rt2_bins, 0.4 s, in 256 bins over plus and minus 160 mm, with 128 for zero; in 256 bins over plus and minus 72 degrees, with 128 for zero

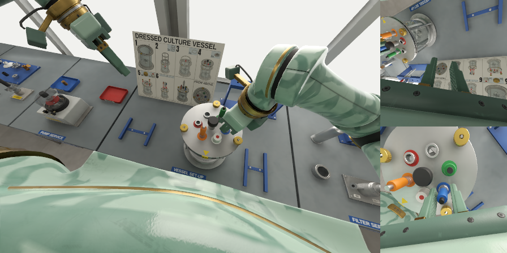R 327 -47 1051, 11 17 -98, 84 -55 0, 26. L 374 281 1144, 0 -42 -91, 50 79 -36, 26. Base. Head 15 62. Camera 119 17 1384, 46 12 -88, 25 -97 0

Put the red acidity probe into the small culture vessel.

0 128 128 168 128 128 128 180 128 128 128 128 128 128 195 128 128 128 128 128
